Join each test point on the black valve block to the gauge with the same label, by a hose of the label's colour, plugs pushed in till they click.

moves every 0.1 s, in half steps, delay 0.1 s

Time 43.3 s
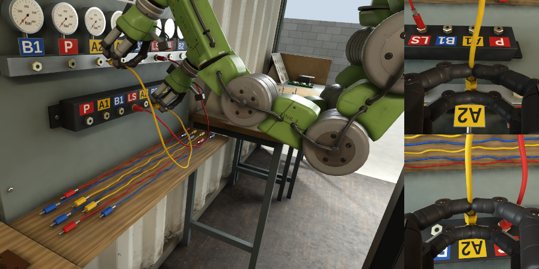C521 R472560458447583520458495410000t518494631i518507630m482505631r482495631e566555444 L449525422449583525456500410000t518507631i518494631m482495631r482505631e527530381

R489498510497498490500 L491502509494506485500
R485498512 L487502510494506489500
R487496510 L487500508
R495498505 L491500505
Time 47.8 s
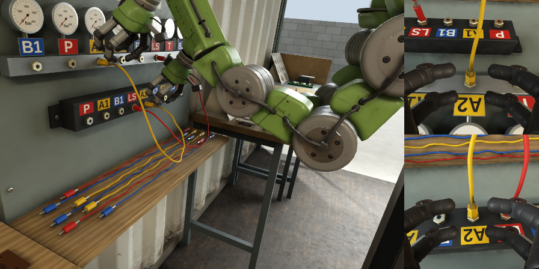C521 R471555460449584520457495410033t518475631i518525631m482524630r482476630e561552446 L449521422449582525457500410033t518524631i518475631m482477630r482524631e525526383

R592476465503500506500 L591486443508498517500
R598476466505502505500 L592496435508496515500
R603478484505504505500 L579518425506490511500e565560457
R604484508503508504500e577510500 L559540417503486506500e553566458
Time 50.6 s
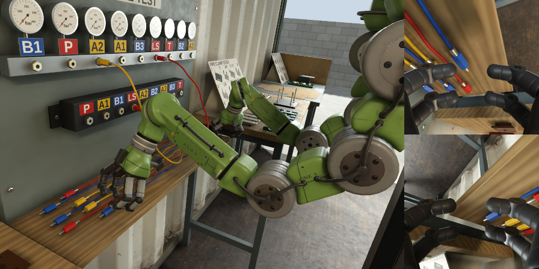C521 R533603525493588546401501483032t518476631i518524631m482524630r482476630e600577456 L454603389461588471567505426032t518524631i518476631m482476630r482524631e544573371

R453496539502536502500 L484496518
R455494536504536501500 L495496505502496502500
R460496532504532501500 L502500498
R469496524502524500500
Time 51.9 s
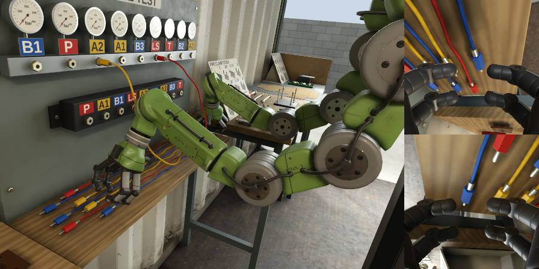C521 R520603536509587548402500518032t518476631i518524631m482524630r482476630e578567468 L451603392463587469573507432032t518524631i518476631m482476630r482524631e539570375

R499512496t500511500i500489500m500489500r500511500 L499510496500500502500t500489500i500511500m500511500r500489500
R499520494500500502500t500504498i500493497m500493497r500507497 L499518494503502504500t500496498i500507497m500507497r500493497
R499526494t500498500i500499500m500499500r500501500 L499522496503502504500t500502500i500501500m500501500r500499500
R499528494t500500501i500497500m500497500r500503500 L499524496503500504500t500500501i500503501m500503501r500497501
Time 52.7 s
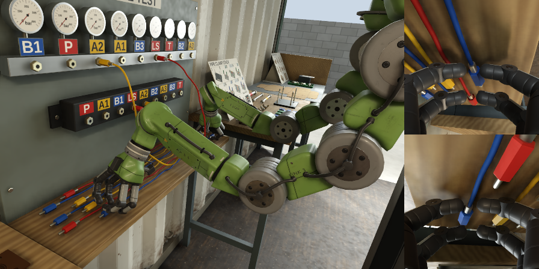C521 R519611535509587548402500519012t518485631i518513630m482513631r482487631e579570467 L450610391460587470573510432012t518515631i518487631m482487631r482513631e541573374

Rt500515490i500478485m500478484r500522484 L521502493495488495500t500500499i500502499m500502499r500498499
Rt500497503i500505503m500505503r500495503 L516502500493490493500t500502503i500495504m500494504r500506504
Rt500495505i500508506r500493505 L507502507493494493500t500503503i500492504
Rt500494505i500509506 L501502508493498493500i500495502r500504502
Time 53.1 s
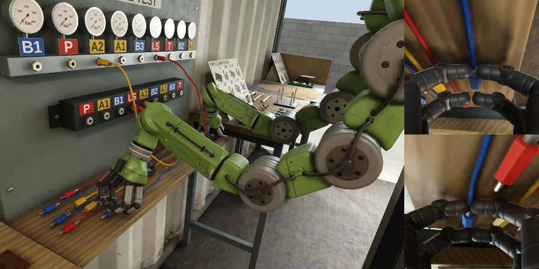C521 R519612536509587548402499518002t518490628i518508628m482507627r482492627e579570467 L453611391465587465577505436006t518512630i518490630m482490629r482510630e541572375

Rt500495504i500507504m500504502 L501502506495500493500
Ri500506503 L500502502
hold
Ri500504502
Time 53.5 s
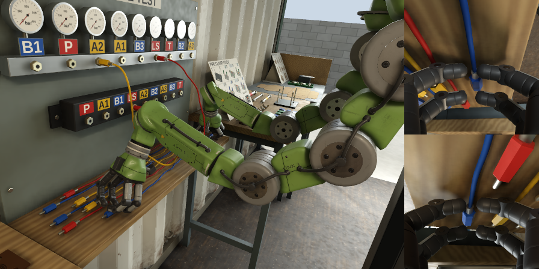C521 R519611535508587548402499518011t518487631i518514631m482512630r482487631e579570467 L453611392469587462578500437009t518513630i518487630m482487631r482513631e538570377

hold
Rt500502501i500499501m500497500r500503500 Lt500497501i500502501m500503500r500497500
Rt500505500i500495500m500495500r500505500 Lt500495501i500504501m500505500r500495500
Rr500505500 Lm500505500r500495500
Rt500504500i500494500m500495500r500505500 Lt500496500i500505500m500505500r500495500
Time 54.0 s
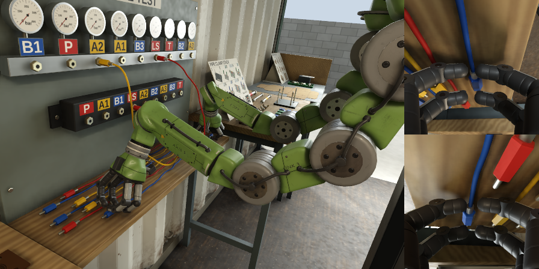C521 R519611535508588548402499519008t518489631i518513631m482510631r482489631e579570467 L453611392469587462577500437005t518510630i518489630m482489631r482511631e538570377

Rt500503500i500495500m500495500r500505500 Lt500496500i500505500m500505500r500495500
R504504497t500503500i500495500m500495500r500505500 Li500506500m500505500r500495500
Rt500504500i500494500m500495500r500506500 Lt500496499m500506499r500494499
Rt500500499i500499500m500494499r500507499 Lt500500499i500502499m500504499r500496499
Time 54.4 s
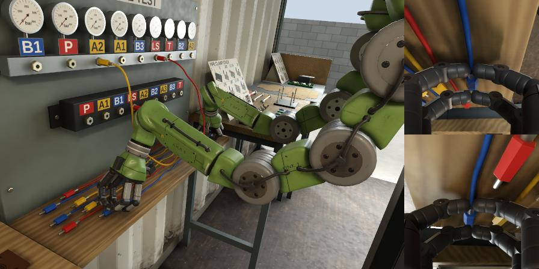C521 R519611535508588548402499519001t518492631i518509631m482506631r482493632e579570467 L453611392469587462578500437000t518507631i518491631m482493632r482506632e538570377

Rt500505497i500491495m500491494r500509494 Lt500494496i500509495m500510494r500490494
Rt500510493i500484490m500483488r500517487 Lt500489493i500517489m500517488r500483488
Rt500514490i500479485m500478482r500522481 L504502497t500486490i500521485m500522483r500478483
R503496495r500521483 L506494499
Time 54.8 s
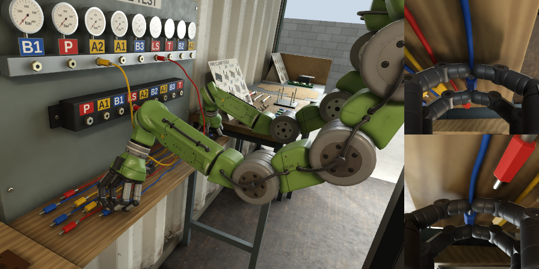C521 R519611535508588548402499519000t518493630i518507630m482506632r482495632e579570467 L453611392469587462578500437000t518506630i518492631m482494632r482505632e538570377

R505486493i500481487 L508486499
R507474491t500511493i500483489m500481487r500519487 L510474501t501489493i500518488m500519486r500481486
R507470491t500507496i500488494m500487492r500513492 L510472499t501493496i500513493m500514491r500486491
R505480495t500506497i500491495m500489494r500511493 L508480499t500495497i500510495m500511493r500489493
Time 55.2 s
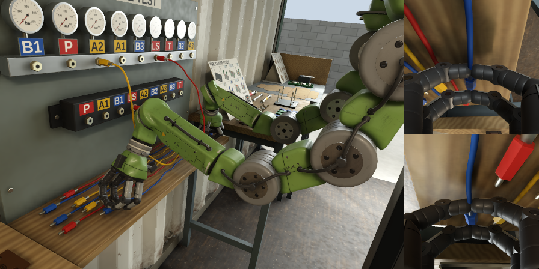C521 R519609534508588548402499518000t518494630i518506630m482505631r482495631e580570466 L454609392469587462577500437000t518505630i518493630m482495632r482505632e539570377

R504492497
Li500510494
L500498500t500494496
hold
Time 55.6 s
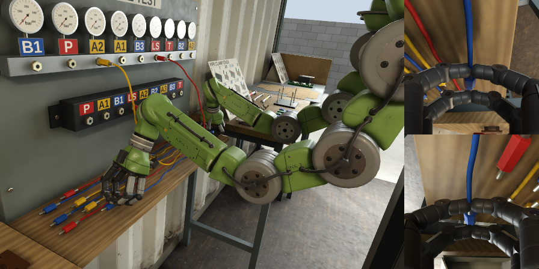C521 R520606534509587548402499518000t518493631i518506630m482505631r482495632e580569466 L455607392469587462577500437000t518506630i518493631m482494632r482505632e539570377

hold
hold
R502496498
hold
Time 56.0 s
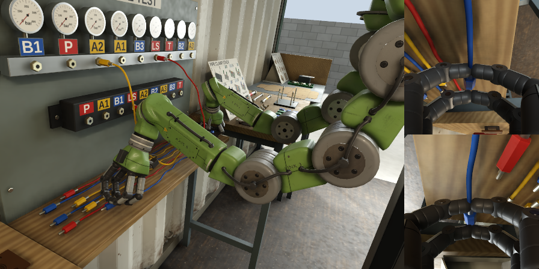C521 R520606534509587548402500519000t518493631i518506630m482505631r482495632e580569466 L455606392469587462577500437000t518506630i518493631m482494632r482505632e539570377

hold
hold
R526498482502494500500 L527496490498508500500
R552496467502486500500 L554494479498516500500
R576494453504478499500t500507496i500490494m500488493r500512492 L579494469498524502500i500511493m500512492r500488492
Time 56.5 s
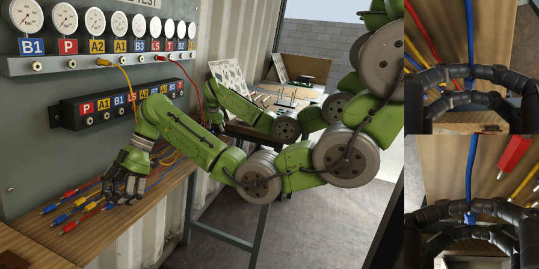C521 R521606533508587548401500517000t518493631i518506630m482505631r482495632e582570465 L456606392468587462576500435000t518506630i518493631m482494632r482505632e541570376

R586490450504474499500t500508494i500488492m500486491r500514490 L588490466499528504500t500492495i500513492m500514490r500486490
R589488445504472499500t500510494i500486491m500484490r500516489 L592490465496530503500t500491494i500515490m500516489r500484489
R585484444504470499500t500511493i500484489m500482488r500518487e601514442 L590484466496532503500t500490493i500517488m500518487r500482487
R573472444504468497500t500512492i500482488m500481486r500520486 L581472471496534503500t500489492i500519487m500520485r500480485
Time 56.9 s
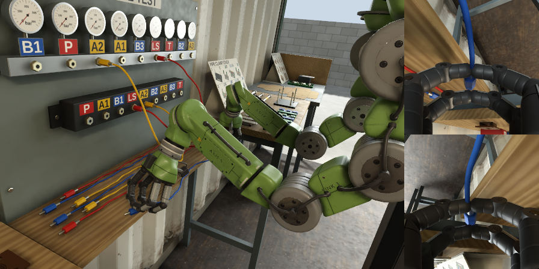C521 R538604522498586551400499499000t518493630i518506630m482505631r482495631e601578454 L474604385459586469562501421000t518506630i518493631m482494632r482505632e560577365

R557454444504464497500t500513491i500481486m500479485r500521484 L567454477496536503500t500487490i500520485m500521483r500479483
R531434447504462499500 L546436484496538501500t500487491
R507418451502462500500 L525416493498538500500
R488412455502464500500 L510402501498536502500r500479484
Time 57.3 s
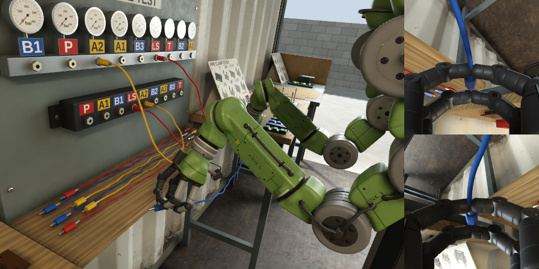C521 R550595511485584552404500473000t518494630i518506630m482505631r482495631e618578444 L488595381450584479539500408000t518505630i518493631m482494632r482505632e575577355

R474412459502464500500 L499394508499536504500
R465420462502466502500 L492392513499532506500
R459430465502470502500 L486392518499530508500t500489492i500518488m500519486r500481486
R457440469505474503500 L483392523499526510500t500492495i500513492m500514491r500486491
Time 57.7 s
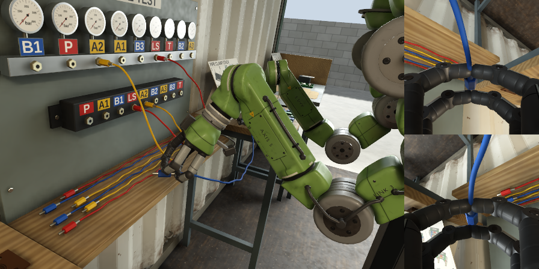C521 R545577502472583548414500449000t518494630i518506630m482505631r482495631e616573445 L488573383444583492514500401000t518505630i518493631m482494632r482505632e573571357

R454446472505474503500t500509493i500485490m500484489r500517488 L481392527500524512500t500494496i500510494m500511493r500489493
R452454476503476504500t500506496i500490494m500489493r500511493 L485398538500524512500
R455458478503476504500 L489406554501524510500
R457464480502476502500 L496418571503524508500
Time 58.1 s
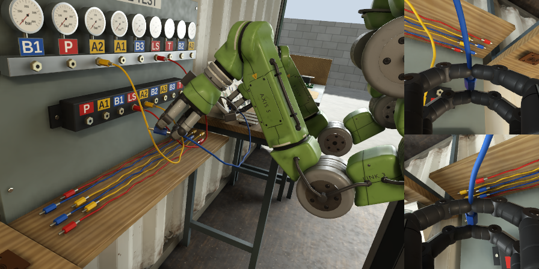C521 R535566496462581544425500434000t518494630i518506630m482505631r482495631e610569447 L484551389438578503495500400000t518506631i518493631m482494632r482505632e564562362

R459470481500478502500 L501430585503522508500t501493495i500511493m500513492r500488492
R462476485500480502500 L507440594503520506500t501491494i500513491m500515490r500486490
R466482488500480500500 L511448597503518504500t501490493i500515490m500516489r500484489
R468486490498482500500 L514458601505518503500t500489492i500517488m500518487r500482487
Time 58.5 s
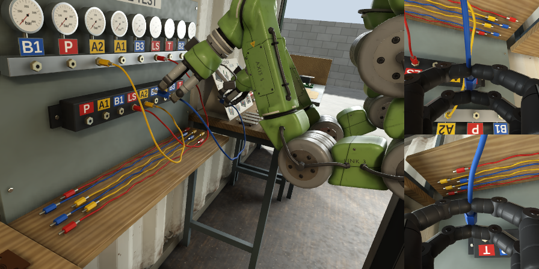C521 R525559492454580538436500423000t518493631i518506630m482505631r482495632e603565450 L483536407435575514480501402000t518506631i518493631m482494632r482505632e557552370

R468488490498484500500 L516464603505518503500t500488491i500519487m500520485r500480485
R468490490500484498500 L514466603505518503500t500487490i500520485m500522483r500479483
R467492492500484498500 L510466604504516501500
R463492495498484500500 L504468602504516499500
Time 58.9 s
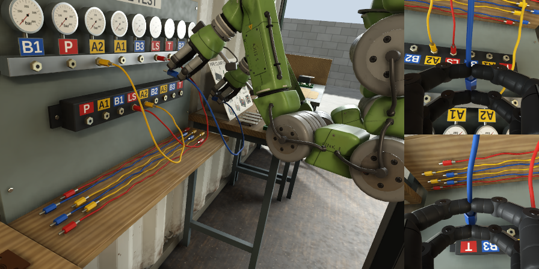C521 R518557490451581532446500416000t518493631i518506630m482505631r482495632e597563452 L486528429436574523468502405000t518506631i518493631m482494632r482505632e553546382

R458494500498486500500 L495472598504516497500m500521484r500479484
R445500512500490498500 L475482584501512494500m500521485r500479485
R434506521500492498500e454484520 L453492569499508490500
R431512526t500507495i500488493m500487492r500514491 L436504551496504486500
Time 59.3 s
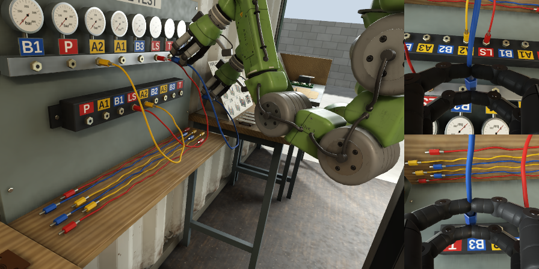C521 R508556490449582526455500411000t518493631i518506630m482505631r482494632e590561455 L484522450441575530458503409000t518506631i518493631m482495631r482505631e547538395

R433514527498498500500t500509494i500487491m500485490r500516489 L432512535496502486500
R443512524t500510493i500485490m500483489r500517488 L439516524496500488500
R456506518t500511492i500483488m500482487r500519486 L452512517497500492500
R477502509t500512491i500481487m500480485r500521485 L475506507499500496500
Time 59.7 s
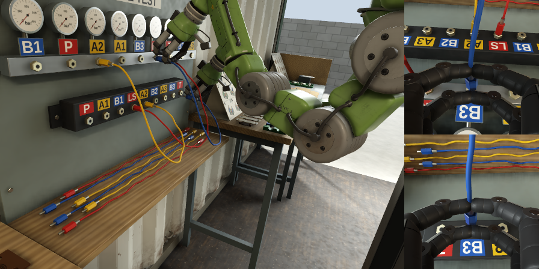C521 R494560496450583524457500410000t518494630i518506630m482505631r482495631e580557459 L471524459449582528457504410000t518506631i518493631m482495631r482505631e537529402

Rt500513491i500480486m500479485r500522484 L492502497
Rt500511492i500483488m500481487r500519486 Lt500488492i500518488m500519487r500481487
Rt500508495i500488493m500487492r500514491 Lt500492495i500513492m500513492r500487492
Rt500506496i500491494m500489493r500511493 Lt500494496i500510494m500511494r500489494
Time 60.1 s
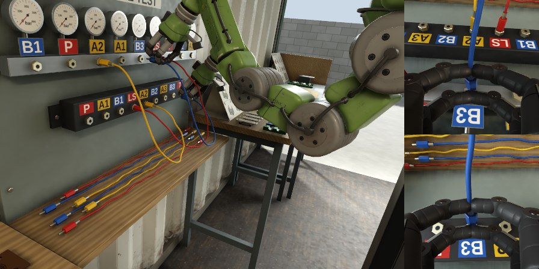C521 R491560497450583524457500410000t518494630i518506630m482505631r482495631e578557460 L468525460451583527457504410000t518506631i518493631m482495631r482505631e534528403

hold
R500500498 L500500498m500511493
R500500498 L500502498
hold
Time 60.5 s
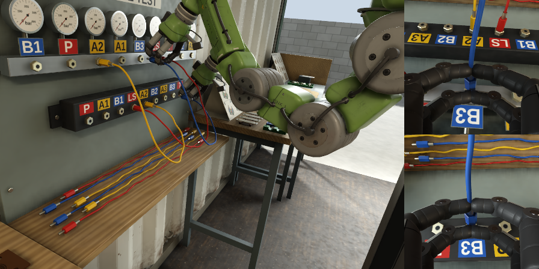C521 R491560497449583524457500410000t518494630i518507630m482505631r482494631e578557460 L467525460451583527457504410000t518506631i518493631m482495632r482505631e534529403

hold
hold
hold
hold
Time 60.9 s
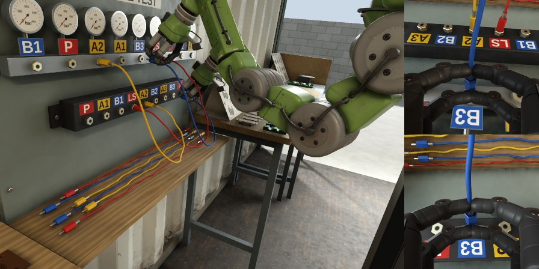C521 R491560497449583524457500410000t518494630i518507630m482505631r482494631e578557460 L467526460451583527457504410000t518506631i518493631m482495632r482505631e534529403

hold
hold
hold
hold
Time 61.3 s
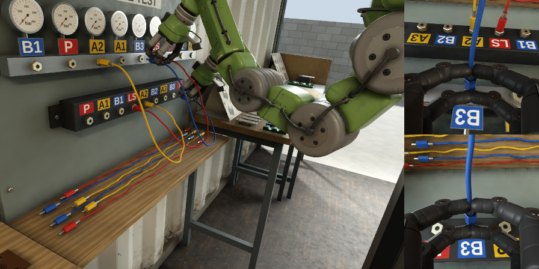C521 R490560497449583524457500410000t518494630i518507630m482505631r482494631e578557460 L467526460451583527457504410000t518506631i518493631m482495632r482505631e534529403

hold
hold
hold
hold
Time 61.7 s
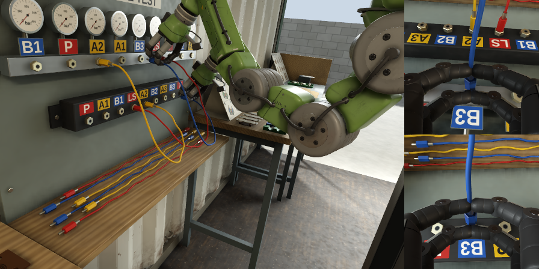C521 R491560497449583524457500410000t518494630i518507630m482505631r482494631e578557460 L467526460451583527457504410000t518506631i518493631m482495632r482505631e534529403

R496498503497500492500 L496496501497502492500
R491498507494500487500 L490496503494506487500
R487498508i500489494m500488493r500513492 L487496506
R489500506i500490494m500489493r500512493 L488500504497502496500
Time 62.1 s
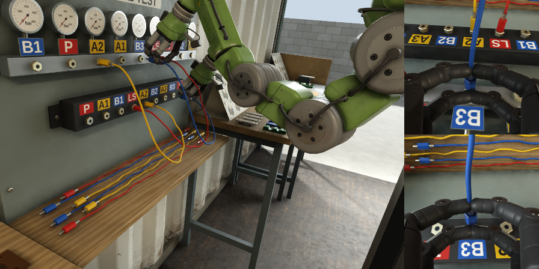C521 R490560498453586522457500410000t518494630i518507630m482505631r482494631e575554461 L466525461455585526456504410000t518506631i518493631m482495632r482505631e532525403

R492498503 L492498501
R494496501 L494496501
R494496501 L496496501
R494498501 L496496501
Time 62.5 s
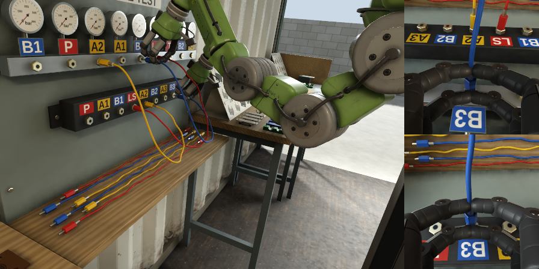C521 R487560500454586522457500410000t518494630i518507630m482505631r482494631e573553462 L464526462457587526455504411000t518506631i518493631m482495632r482505631e530523404

R494500501 L494498501
R494498503 L492500503
R492498503 L492500501t501493495i500511493m500512492r500488492
R490500503 L488500502t500491494i500513492m500514490r500486491
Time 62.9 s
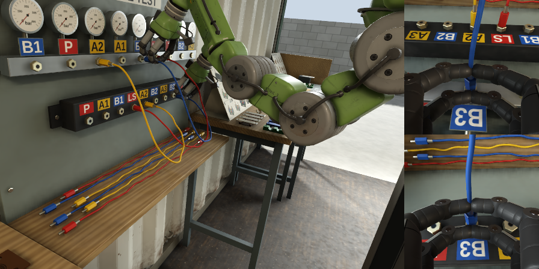C521 R486560500454586522457500410000t518494630i518507630m482505631r482494631e572552463 L463525463457587526455504411000t518506631i518493631m482495632r482505631e529522405

R488502504i500489494m500488493r500513492 L484502504t500490493i500515490m500516488r500484489
R487502506t500508495i500487492m500486491r500515490 L484504504t500489493i500517489m500518487r500482488
Rt500509494i500486491m500484490r500517489 L484506502500498502500t500488492i500519488m500520486r500481486
Rt500511493i500484489m500483488r500518487 Lt500487491i500520486m500521484r500479484
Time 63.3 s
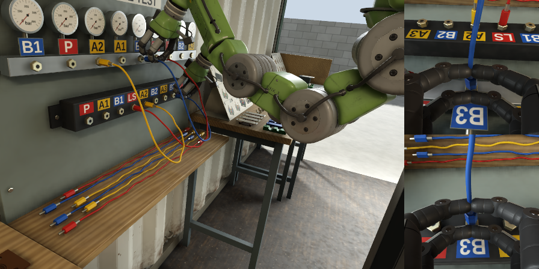C521 R485560501454586522457500410000t518494630i518506630m482505631r482495631e570551464 L462525463457586526455504411000t518506630i518493630m482495631r482505631e528522405

Rt500512492i500482488m500481486r500520485 Li500520487
Rt500513491i500480486m500479484r500521484 L486502500500500500500
hold
Rm500479485
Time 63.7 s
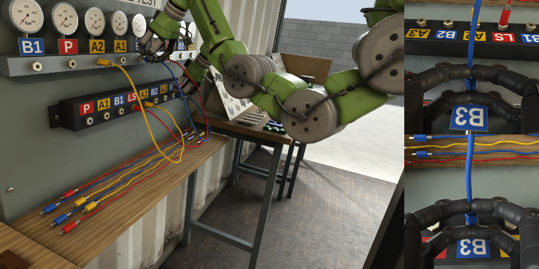C521 R485560501454586522457500410000t518494630i518507630m482505631r482495631e570551464 L462525463457586526455505411000t518505629i518493629m482495631r482505631e528522405

hold
hold
L492504499
L501502496
L509504493
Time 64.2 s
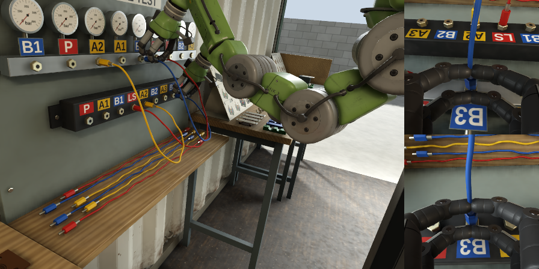C521 R484560501454586522457500410000t518494630i518506630m482505631r482495631e570551464 L462525463457586526455505411000t518506630i518493629m482495631r482505631e528522405

Ri500481487 L513504492
L511502494
L506498497t500491494i500515491m500516489r500485490
L498500500t500494496i500510494m500511493r500489493
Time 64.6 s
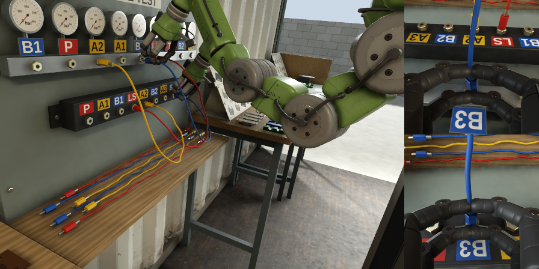C521 R484561501455586521457500410000t518494629i518506629m482505631r482495631e570552464 L464526462456586526455505411000t518506630i518493630m482495631r482505631e530524404

R496500501 L494502501
L492500501
L492498501
L490498503
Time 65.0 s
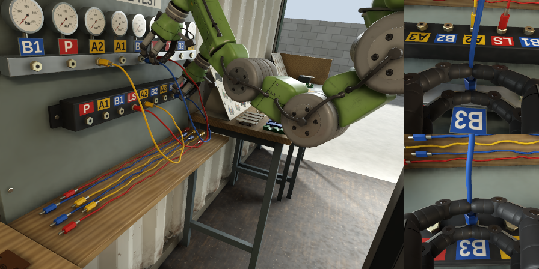C521 R484561501454586521457500410000t518494629i518506629m482505631r482495631e570552464 L463526463457586526455505411000t518506631i518493631m482495631r482505631e529524404

L490500503
L488500502
L488500502t501492495i500512493m500513491r500487492
L488502502t501491494i500514492m500515490r500485490
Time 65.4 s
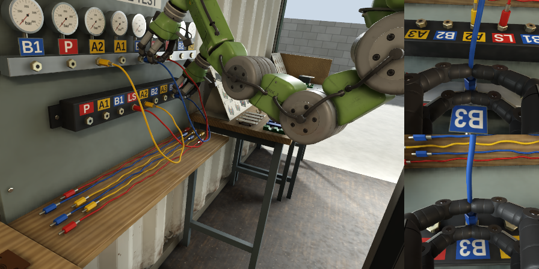C521 R484560501454586522457500410000t518494630i518506629m482505631r482495631e570552464 L462526463457586526455505411000t518506630i518493630m482495631r482505631e528523405

Lt500490493i500516490m500517488r500483488
Lt500488493i500518489m500519487r500482487
Lt500487491i500520487m500521485r500480485
Lm500521484r500479485
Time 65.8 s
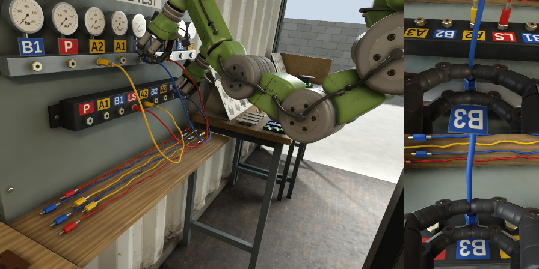C521 R484560501454586522457500410000t518494630i518506629m482505631r482495631e570551464 L461526464457586526455505411000t518506630i518493630m482495631r482505631e528523405

R494500501t501516488i500475481m500474478r500527477 L494498499t500483487i500526480m500527477r500474478
R492500501502500502500t501517486i500474479m500473476r500528475 L490498501500498502500t500482486i500527478m500528476r500472476
R490500503t500518487m500472476 L486500502i500528478m500528475
R487502506r500528475 L484502502500498502500t500482486
R481504509 L476506503
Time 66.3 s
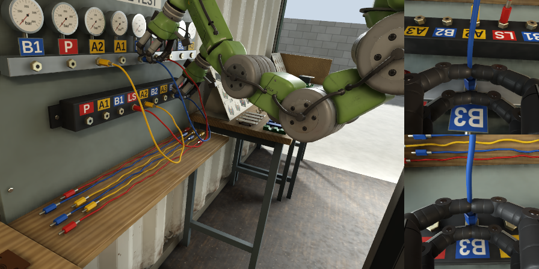C521 R484560501454586522457500410000t519495629i518506629m482505631r482495631e570552464 L461526464456586526456504410000t518505630i518493629m482495631r482505631e527522406

R475506511 L471510506
R474506514 L469512506i500527479
R479508511
hold
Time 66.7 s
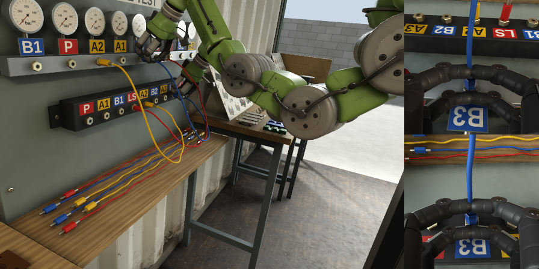C521 R482561502454586522457500410000t519495629i518506629m482505631r482495631e569551464 L460526464456586526456505410000t518505629i518493629m482495631r482505631e526522406

hold
L475510505
L476508505
hold
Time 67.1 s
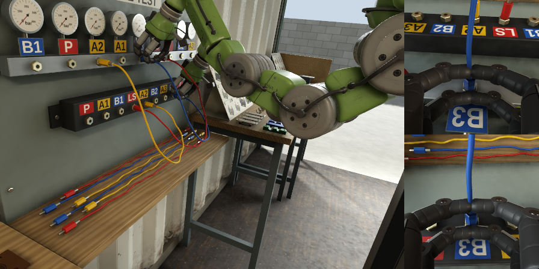C521 R482561502454586522457500410000t519495629i518506629m482505631r482495631e569551464 L459526465456586526456505410000t518505629i518493629m482495631r482505631e526522406

L474508504
hold
L474508504
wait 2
R493500505t500514490i500477483m500476480r500525479 L490502499t500485489i500524483m500525479r500476479
